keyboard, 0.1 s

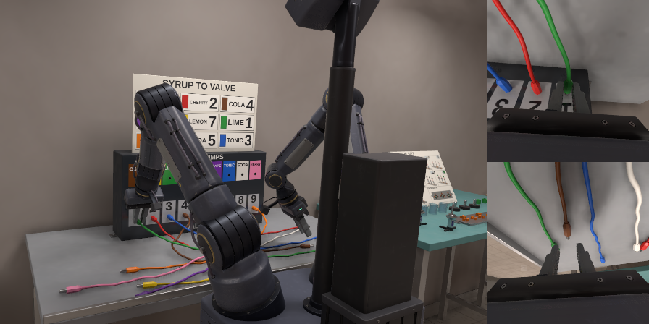R 229 414 1323, 50 85 17, -33 0 95, 29. L -321 394 1299, -26 85 45, -86 0 -50, 14. Base. Camera 475, 1 14 99, 100 -5 0

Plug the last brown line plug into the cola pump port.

L> x14
